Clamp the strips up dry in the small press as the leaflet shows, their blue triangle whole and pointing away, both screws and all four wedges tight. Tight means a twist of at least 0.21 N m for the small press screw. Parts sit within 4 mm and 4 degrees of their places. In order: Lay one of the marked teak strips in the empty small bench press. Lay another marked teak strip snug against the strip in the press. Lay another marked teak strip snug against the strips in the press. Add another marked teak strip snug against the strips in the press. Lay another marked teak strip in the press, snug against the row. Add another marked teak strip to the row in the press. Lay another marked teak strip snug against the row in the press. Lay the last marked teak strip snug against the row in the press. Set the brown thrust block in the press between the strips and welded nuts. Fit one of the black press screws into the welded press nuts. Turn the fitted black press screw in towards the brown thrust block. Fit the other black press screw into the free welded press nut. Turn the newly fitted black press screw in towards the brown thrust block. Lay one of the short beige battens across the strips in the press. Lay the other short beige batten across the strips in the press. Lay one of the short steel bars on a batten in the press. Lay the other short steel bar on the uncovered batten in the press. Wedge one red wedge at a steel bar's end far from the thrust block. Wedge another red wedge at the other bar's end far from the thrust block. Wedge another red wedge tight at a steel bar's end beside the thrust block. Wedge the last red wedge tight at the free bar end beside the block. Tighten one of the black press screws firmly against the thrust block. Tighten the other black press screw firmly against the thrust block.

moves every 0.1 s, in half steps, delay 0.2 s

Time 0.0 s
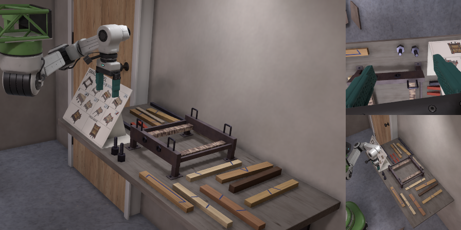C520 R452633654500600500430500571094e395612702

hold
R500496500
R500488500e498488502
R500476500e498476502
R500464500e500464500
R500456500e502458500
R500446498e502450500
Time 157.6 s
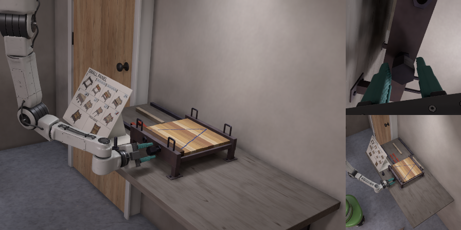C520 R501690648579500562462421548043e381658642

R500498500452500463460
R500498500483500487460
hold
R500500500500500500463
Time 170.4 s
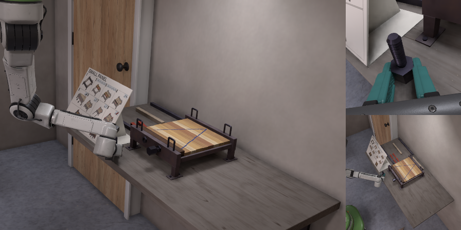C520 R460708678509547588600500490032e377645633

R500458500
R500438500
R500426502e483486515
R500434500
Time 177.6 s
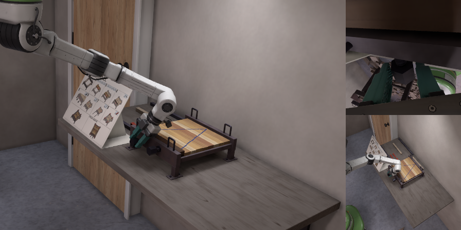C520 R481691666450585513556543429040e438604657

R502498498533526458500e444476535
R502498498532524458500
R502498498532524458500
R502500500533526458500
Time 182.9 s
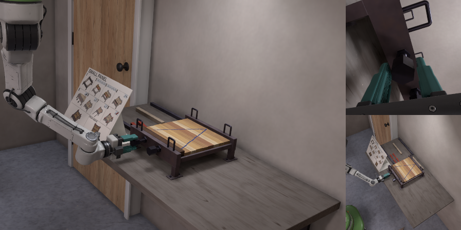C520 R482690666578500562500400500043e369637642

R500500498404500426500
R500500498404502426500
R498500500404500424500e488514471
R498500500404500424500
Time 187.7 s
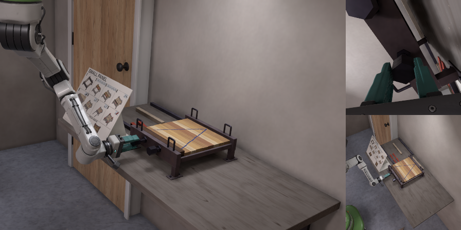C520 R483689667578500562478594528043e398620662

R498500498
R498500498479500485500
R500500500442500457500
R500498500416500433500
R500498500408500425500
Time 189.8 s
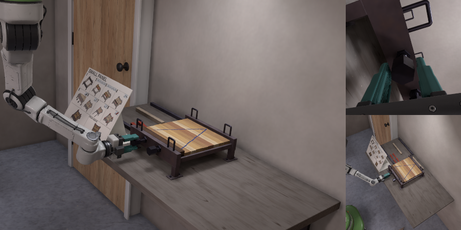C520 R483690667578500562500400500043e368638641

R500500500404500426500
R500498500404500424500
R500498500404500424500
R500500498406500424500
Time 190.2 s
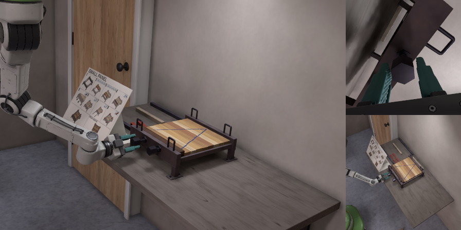C520 R483690667578501562453435560043e365641635

R500500500425500440460e493510478
R500500500462500470460
R500498500488500491460
hold
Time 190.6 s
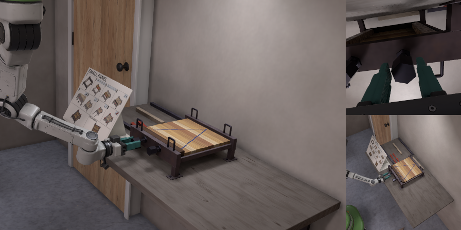C520 R483690667578500562438510578043e364644630

hold
R498500500502500500466
hold
hold
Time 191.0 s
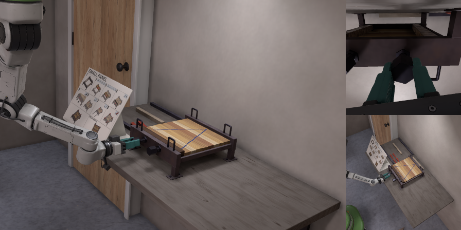C520 R483689667578500562439517577032e364644630

R500500500521500515500
R500500500555500545500
R500500500584500567500
R500500500594500574500e507490522
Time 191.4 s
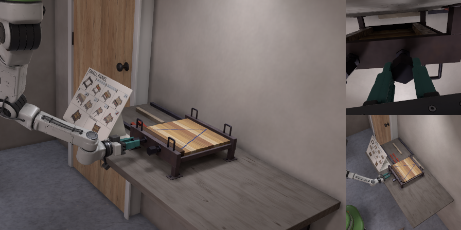C520 R483689667578500562438503578032e364644630

R500500500596500576500
R500500500596500576500
R500500500596500576500
R500500500594500576500e511486525
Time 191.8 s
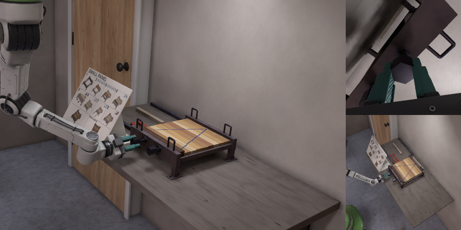C520 R483690667578500562458427554032e366641635

R500498500594500576500
R500498502596500576500
R498498502596500576500
R500498502596500576500
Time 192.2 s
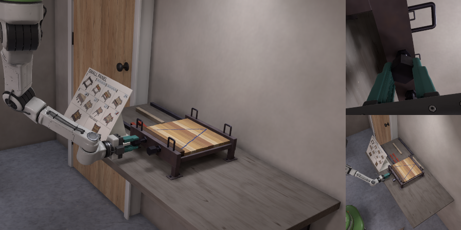C520 R483690667579500562507401491032e369639640

R500496500596500576500
R500496500596500576500e521482525
R500496500596500576500
R500496500596500576500
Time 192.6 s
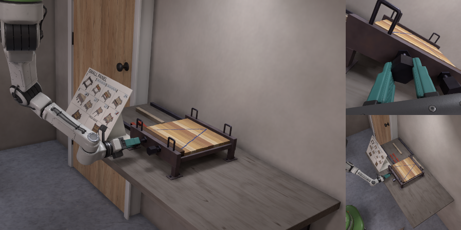C520 R483690667579500562555455430032e374634648

R500496500596500574500
R500496500594500574500
R500496498596500574500
R500496498596500576500
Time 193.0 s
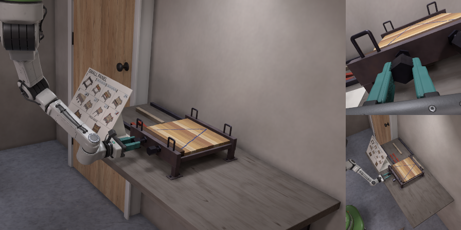C520 R483690667579500562557539428032e381629654

R500496498596500576500
R500498498596500576500e543478521
R502498498596500576500
R502498498596500576500
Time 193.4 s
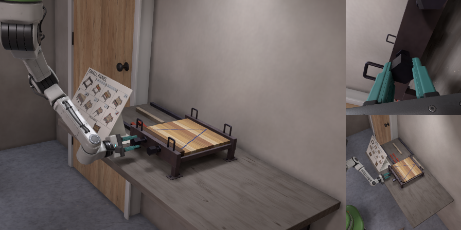C520 R483690668578500562518596477032e389624659

R502498496575500558500
R500500496538500530500
hold
R500500496
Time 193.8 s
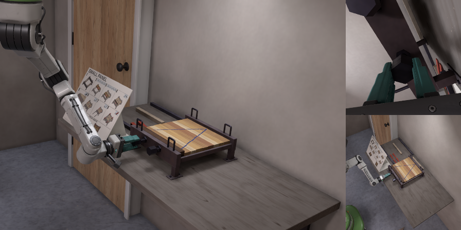C520 R483689668578500562478594527032e398620662

hold
R500500496498500498511
hold
hold
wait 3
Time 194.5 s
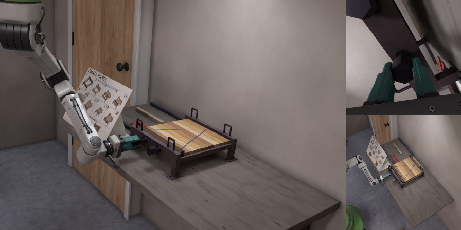C520 R484689667578500562478594528039e398620662

R500500500494500496500
R500500500462500470500
R500500500427500442500
R500500500408502429500e443526481
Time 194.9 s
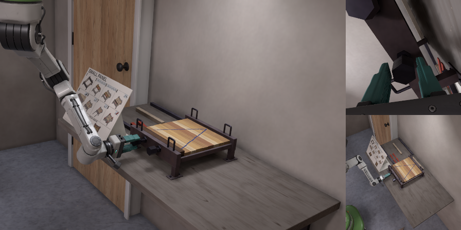C520 R484689667578500562486597517043e396621661

R500498500406502426500
R498498500406500424500
R500500498404500424500
R500500500404500424500
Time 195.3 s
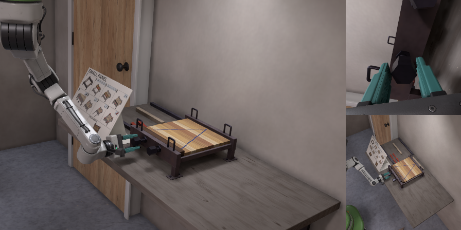C520 R484689667578500562536581454043e385626657

R500500500404500424500
R500498500406500424500
R498498500406500424500
R498500498406500424500
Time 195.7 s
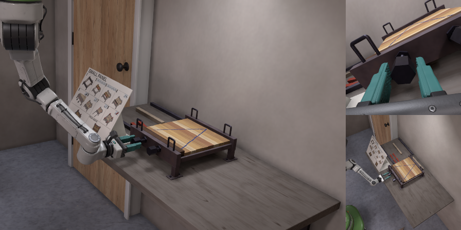C520 R484689667578500562562507422043e378631652

R500500500404500424500e470522468
R500500500404502424500
R500498500406500424500
R500500500406500424500
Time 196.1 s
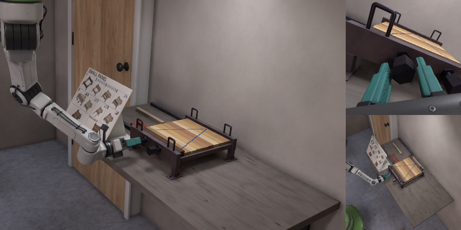C520 R483689667578500562543428446043e372635645

R500500500404500424500
R500500500404500424500e480518471
R500498500404500424500
R500498500406500424500
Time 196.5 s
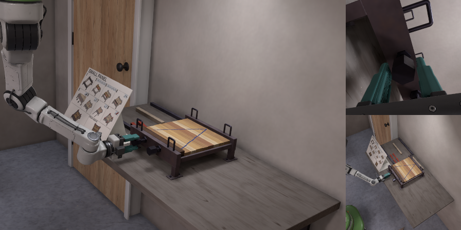C520 R484690667578500562494401508043e368639639

R500498500406502424500
R500500498404502424500e488512471
R498500500404500426500
R500500500404500426500
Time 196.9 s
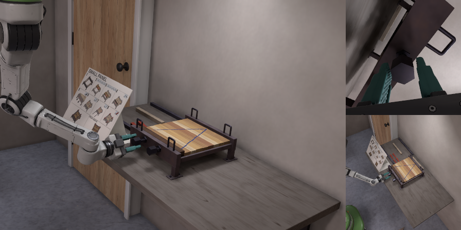C520 R484690667579500562453435560043e366641636

R500500500412500429460
R500500500443500455460
R500500498477500483460
hold
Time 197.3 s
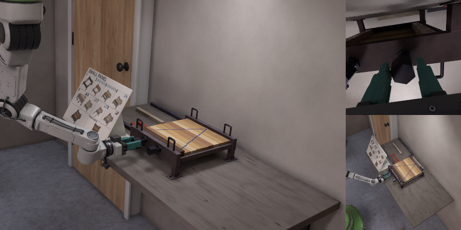C520 R484690667578500562438511578043e365644630

hold
R500498500500500500465
hold
hold
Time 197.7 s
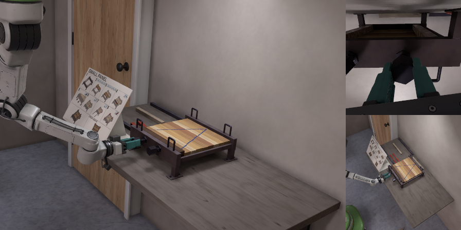C520 R484690667578500562439517577032e364644630

R500498500508500504500
R500498500538500530500e502498504
R500498500573500558500
R500498500592500571500
R500498500596500574500e509488525
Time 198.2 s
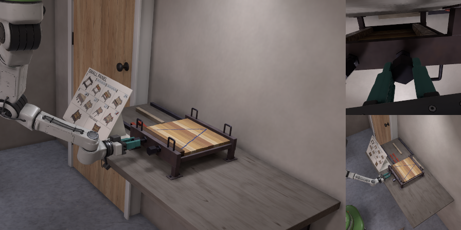C520 R484690667578500562438503578032e364644630

R500498500596500576500
R500498500596500576500
R500498500596500576500
R500498500594500576500e513486525
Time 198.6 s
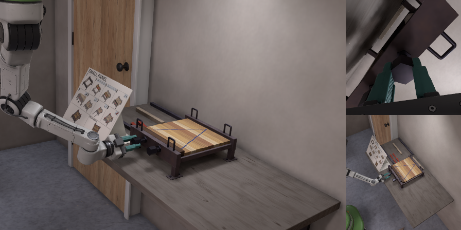C520 R484690667578500562463420547032e367641637

R500498500594500576500
R500498500596500576500
R500498500596500576500
R500498500596500576500
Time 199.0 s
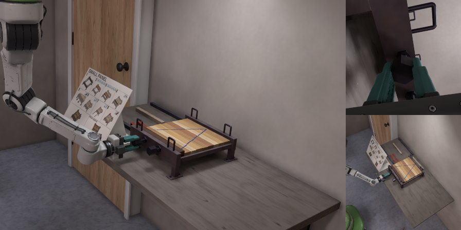C520 R484690667578500562507401491032e369638641

R500498500596500576500e518482527
R500498500596500576500
R500498500594500576500
R500498500594500576500
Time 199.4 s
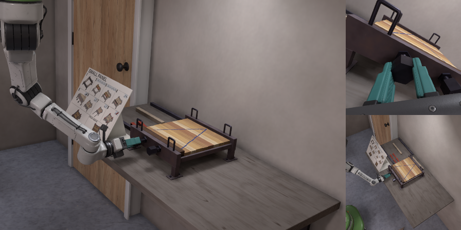C520 R484690668579500562555455430032e375634648

R500498500596500576500
R500498500596500576500
R500498498596500576500
R500498498596500576500e537478522
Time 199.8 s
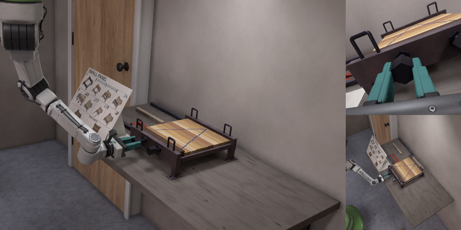C520 R484690668579500562557539428032e382629655

R500498498596500576500
R500498498594500574500
R500498498594500574500
R500498498588500569500
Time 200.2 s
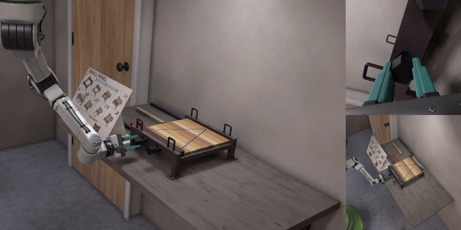C520 R484690668578500562518596477032e391623659

R500498498557500545500
R500498498523500519500
hold
R500500498500500500500
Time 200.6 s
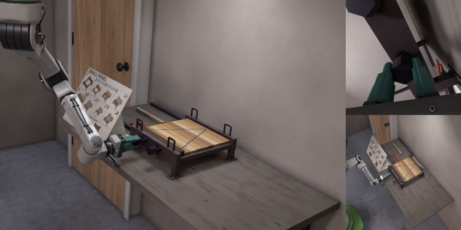C520 R484690668578500562478594527032e398620662

hold
hold
R500500498500500500511
hold
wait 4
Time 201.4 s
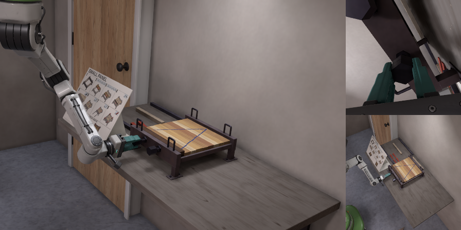C520 R484690668578500562478593528032e398620662

R500498500479500483500
R500498500443500455500
R500500500416500433500e447526483
R498500500406500426500
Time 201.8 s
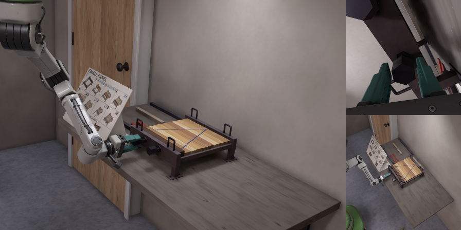C520 R484690668578500562482596523043e397620662

R498498500406500424500
R500498500406500424500
R500500500404500424500
R500500500404500424500
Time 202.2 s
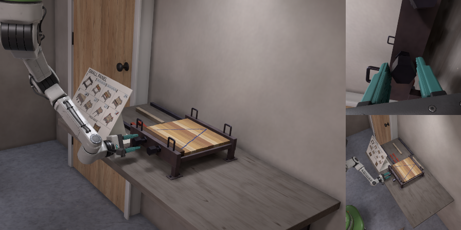C520 R484690668578500562531587461043e387626658

R500498500406500424500
R500498498406500424500
R498498500406500424500
R498500502404500424500e468522468
